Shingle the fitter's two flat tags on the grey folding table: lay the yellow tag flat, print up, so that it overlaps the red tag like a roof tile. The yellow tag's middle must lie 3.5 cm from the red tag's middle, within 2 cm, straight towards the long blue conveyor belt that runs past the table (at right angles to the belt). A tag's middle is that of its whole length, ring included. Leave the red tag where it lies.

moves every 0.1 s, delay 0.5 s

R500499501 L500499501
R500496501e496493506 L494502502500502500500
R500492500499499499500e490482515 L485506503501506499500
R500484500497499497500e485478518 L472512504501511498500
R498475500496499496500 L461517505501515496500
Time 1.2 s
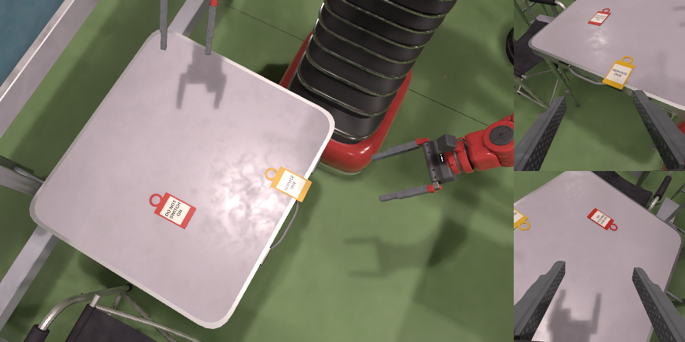C575 R464691365486568428402481501080e510660444 L566711302420559487489508599080e643663355

R499466500495498494500 L453521506501518496500
R500458499494498493500 L452525506501518495500
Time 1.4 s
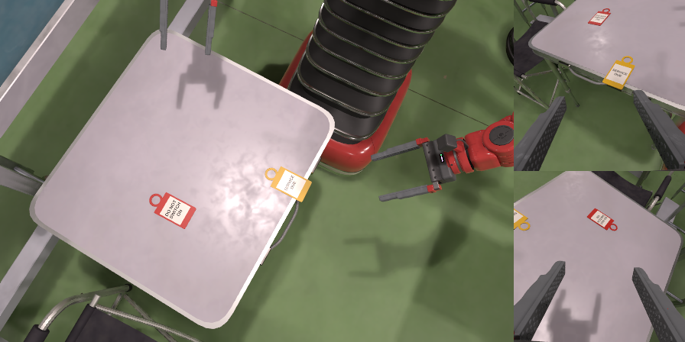C575 R464691365486568428402481501080e510660444 L566711302420559487489508599080e643663355

R499453499493497493500 L453527507501518495500
R500452499493497492500 L455529506501517495500
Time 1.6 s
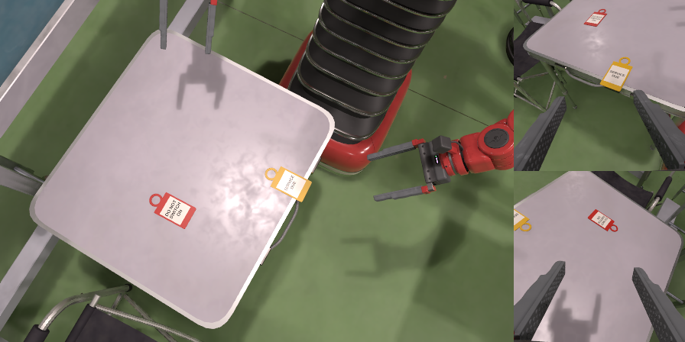C575 R464689365487568428402482500080e508657446 L563713302420559491494507600080e642664353

R500454499493497493500e470491500 L457531507501517495500
R500458498494497493500e473485505 L457533506501517495500
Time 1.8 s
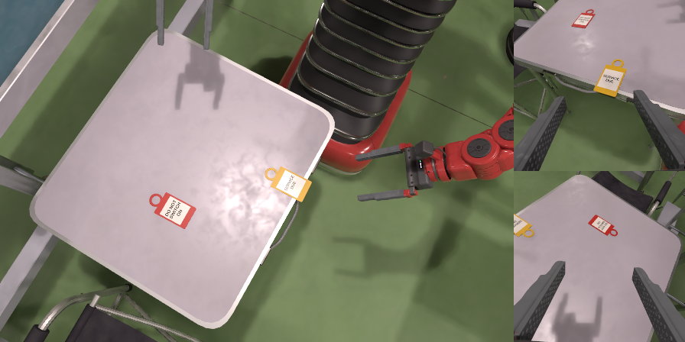C575 R464685365490567426401485500080e505654449 L555716303421561499504506600080e637666347

R500467499495498495500e478483507 L463530506501515496500
R500476499496498496500e485488505 L471523505500511496500
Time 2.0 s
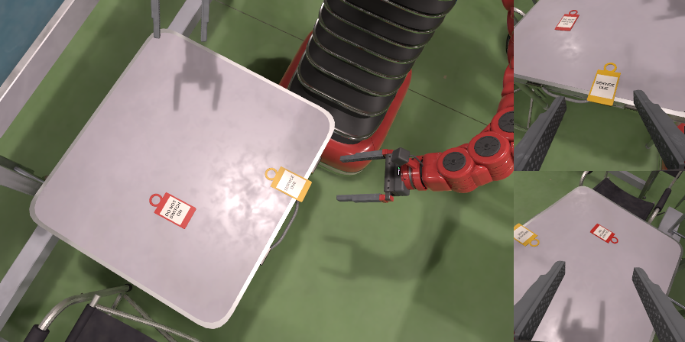C575 R463677365493564424401489499080e501653449 L546721304422562510516505599080e629669339

R501485500e491495502 L483514504499507497500
hold
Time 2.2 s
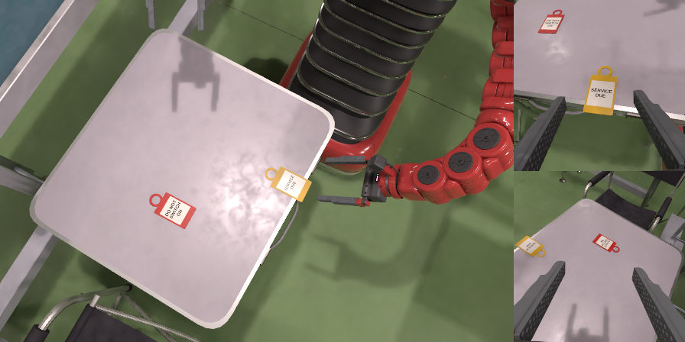C575 R463668365497561421400493498080e496652449 L538727305425564519527503596080e620671333

hold
R501498500
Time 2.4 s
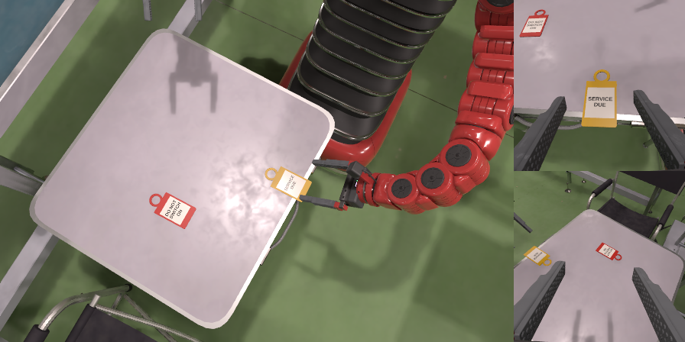C575 R463661364501559419400497497080e491650449 L530733305429565528538502593080e608672327

hold
hold
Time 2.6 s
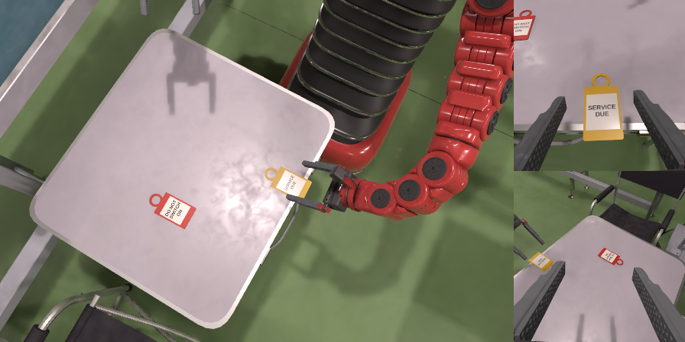C575 R463658364503557418400500496080e488647451 L525737307432566533544500590080e598672322

hold
hold
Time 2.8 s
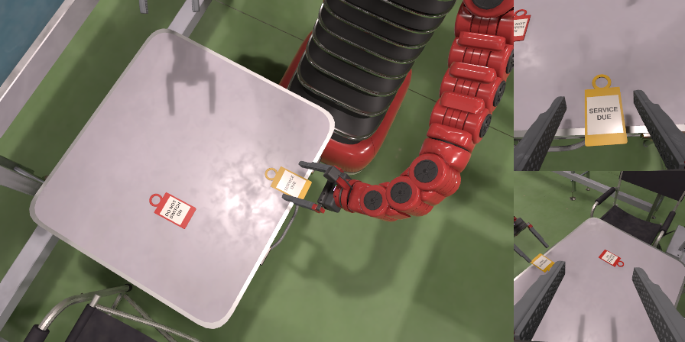C575 R463657364504557418400500495080e487647451 L524738307433566534545500589080e594671321

R501498501 L501498501
hold
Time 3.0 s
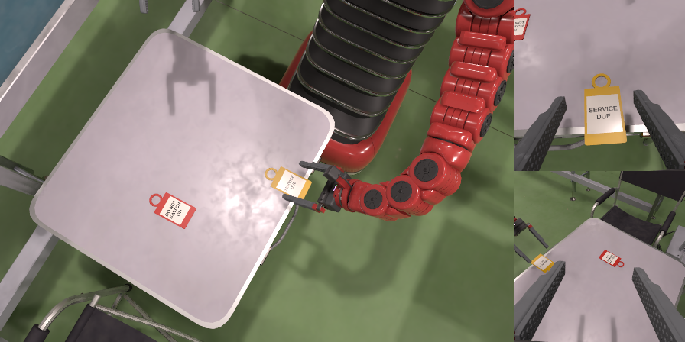C575 R463657364504556418400500495080e487647451 L524738307434567533545500589080e595671321

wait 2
L501498500
R501500501
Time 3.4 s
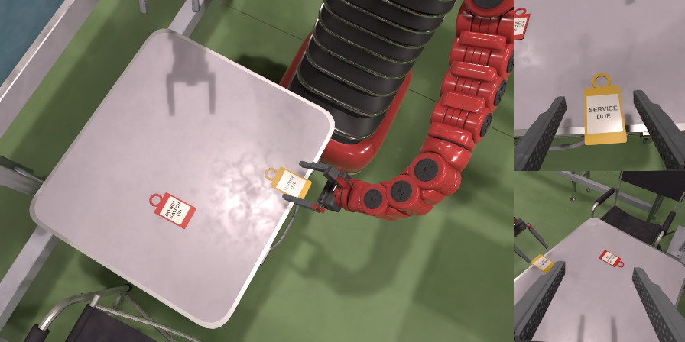C575 R463657364504556417400500495080e487647451 L524738307434567533545500589080e595671321

R501501501
R501503501e500504500 Le500503499
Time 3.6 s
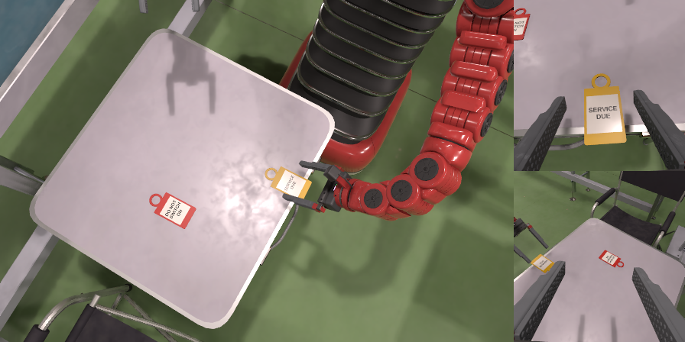C575 R463656364504556417400500495080e487647451 L524738307434567533545500589080e595671321

R501504501e500506500
R501506501e499508500 Le503507500
R501507500e500509500 Le503508500
R501510500e500511500 Le503510500
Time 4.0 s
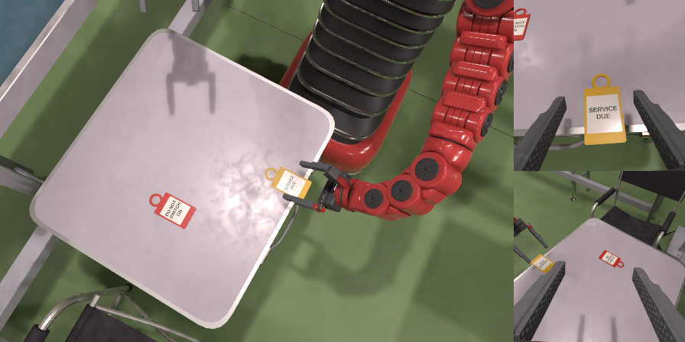C575 R463657364504556417400500495080e487647451 L524738307434567533545500589080e595671321

R501511500e500513500 L500498500e504510499
R501513501e500515500 Le504511499
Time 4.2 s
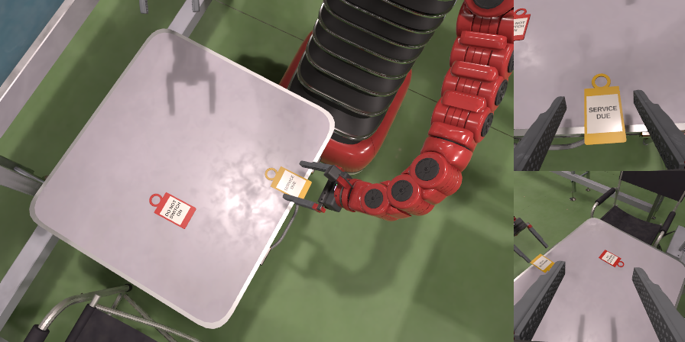C575 R463657364504556417400500495080e487647451 L524738307434567533545500589080e595671321

R501514501e500516500 Le504512499
R501516501e500517500 Le505513499
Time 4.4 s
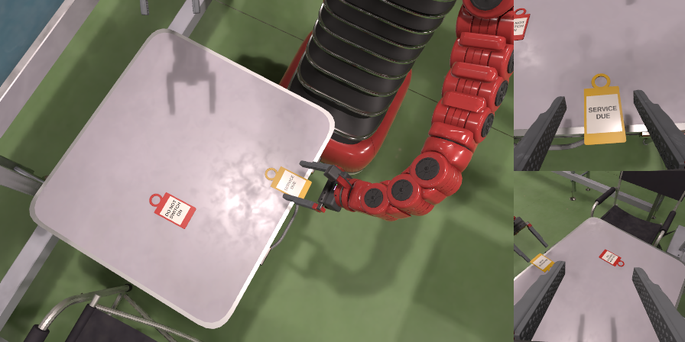C575 R463658364504556417400500495080e487649451 L524738307434567533545501589080e596672321

R501517501e500518500 Le505513498
R501519500e500520500 Le505514498
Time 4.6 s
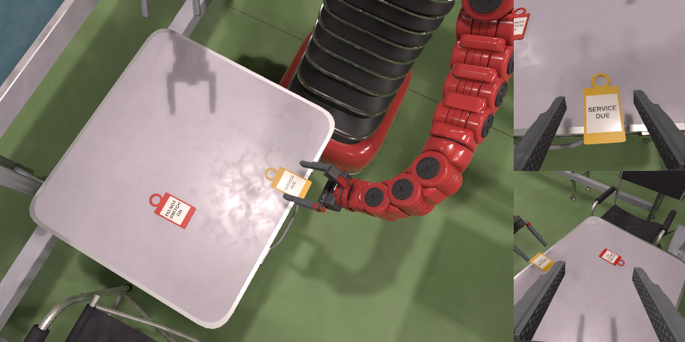C575 R463660364504556417400500495080e487650451 L524738307434567533545500589080e597674322

R500520500e499521500 L501499501501500500500e505515497
R501521500e499523500 Le505515497
